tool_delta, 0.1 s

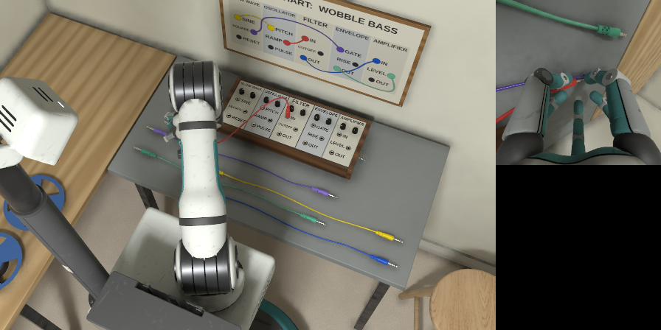R -260 1509 940, -48 83 30, -24 -45 86, 42, tips 0 -29 147, 28 -9 147, 17 23 146, -17 24 146, -27 -9 147. Base. Camera 2347, -3 88 48, 100 3 0

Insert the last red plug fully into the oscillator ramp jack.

R500500502500500500501t500499499i500500501m500501500r500500501l499500500 B500500500
